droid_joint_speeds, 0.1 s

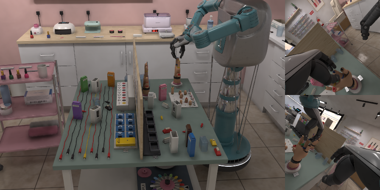R joints 49 75 -90 129 -24 -25 101, 385 -196 207, 28 36 -89, 84 36 41, 58, tips 15 10 124, 21 83 125, 4 83 125. L joints 72 10 -95 109 31 -96 99, 401 -28 216, 0 1 -100, -100 -1 0, 21, tips 15 -29 124, 21 -64 125, 4 -65 125. Torso joints 417. Base. Camera 765 1960 921, -5 -89 -45, -100 5 0

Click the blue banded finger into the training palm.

[0.00, 0.00, 0.00, 0.00, 0.00, 0.00, 0.00, 0.39, 0.000, 0.000, 0.000, 0.000, 0.000, 0.000, 0.000, 0.000, 0.000, 0.00, 0.00, 0.00, 0.00, 0.00, 0.00, 0.00, 0.81, -0.002, -0.016, 0.000, 0.000, 0.025, 0.000, 0.000, 0.020, 0.000, 0.000, 0.000, 0.000, 0.00]
